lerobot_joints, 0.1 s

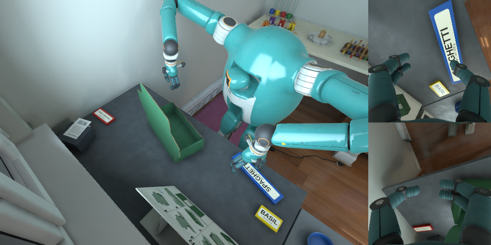R joints 102 93 -101 136 88 -73 -25, 321 -317 124, 0 -10 -99, 5 99 -10, 34, tips 0 -27 129, 12 25 131, -12 25 130. L joints 118 87 -124 135 88 -55 40, 330 279 99, 2 -3 -100, -90 43 -4, 81, tips 0 51 145, 12 -48 147, -12 -47 147. Torso joints 470. Base. Camera 752 444 838, -36 -53 -77, -83 56 1
{"right_j1.pos": 101.9, "right_j2.pos": 93.2, "right_j3.pos": -100.6, "right_j4.pos": 136.1, "right_j5.pos": 88.2, "right_j6.pos": -73.4, "right_j7.pos": -24.6, "right_grip.pos": 27, "right_thumb_x.pos": 0.0, "right_thumb_y.pos": -26.6, "right_thumb_z.pos": 129.5, "right_index_x.pos": 11.5, "right_index_y.pos": 24.8, "right_index_z.pos": 130.7, "right_middle_x.pos": -11.5, "right_middle_y.pos": 24.9, "right_middle_z.pos": 130.4, "left_j1.pos": 117.6, "left_j2.pos": 86.8, "left_j3.pos": -124.0, "left_j4.pos": 134.7, "left_j5.pos": 87.6, "left_j6.pos": -55.3, "left_j7.pos": 39.7, "left_grip.pos": 64, "left_thumb_x.pos": 0.0, "left_thumb_y.pos": 50.7, "left_thumb_z.pos": 145.4, "left_index_x.pos": 11.5, "left_index_y.pos": -47.7, "left_index_z.pos": 146.6, "left_middle_x.pos": -11.5, "left_middle_y.pos": -47.4, "left_middle_z.pos": 146.6, "t1.pos": 469.9, "forward.pos": 0.0, "left.pos": 0.0, "turn_left.pos": 0.0}

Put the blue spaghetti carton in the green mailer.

{"right_j1.pos": 101.7, "right_j2.pos": 96.5, "right_j3.pos": -101.1, "right_j4.pos": 138.0, "right_j5.pos": 87.5, "right_j6.pos": -73.5, "right_j7.pos": -25.9, "right_grip.pos": 27, "right_thumb_x.pos": 0.0, "right_thumb_y.pos": -26.5, "right_thumb_z.pos": 129.5, "right_index_x.pos": 11.5, "right_index_y.pos": 24.6, "right_index_z.pos": 130.3, "right_middle_x.pos": -11.5, "right_middle_y.pos": 24.6, "right_middle_z.pos": 130.3, "left_j1.pos": 113.5, "left_j2.pos": 91.3, "left_j3.pos": -122.2, "left_j4.pos": 135.4, "left_j5.pos": 85.5, "left_j6.pos": -58.0, "left_j7.pos": 45.2, "left_grip.pos": 58, "left_thumb_x.pos": 0.0, "left_thumb_y.pos": 48.7, "left_thumb_z.pos": 145.4, "left_index_x.pos": 11.5, "left_index_y.pos": -46.7, "left_index_z.pos": 146.6, "left_middle_x.pos": -11.5, "left_middle_y.pos": -46.4, "left_middle_z.pos": 146.6, "t1.pos": 469.0, "forward.pos": 0.0, "left.pos": 0.0, "turn_left.pos": 0.0}
